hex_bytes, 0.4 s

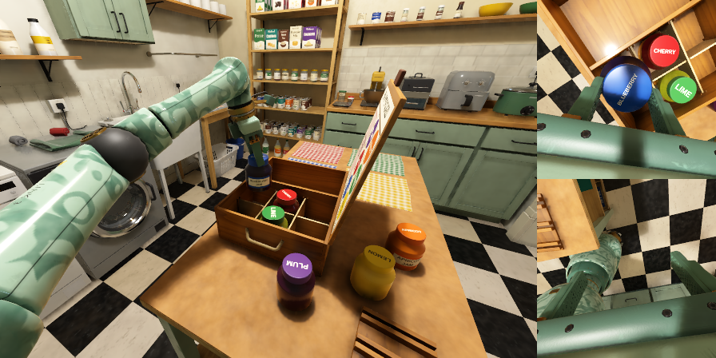R 409 213 -21, -2 100 -5, 91 0 -42, 110. L -35 238 542, 23 97 9, 35 1 -94, 59. Base. Head 25 30. Camera 449, 0 50 87, 100 0 0

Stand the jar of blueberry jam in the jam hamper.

8008008008008008000007F17FD8488008008008DD800800800800800
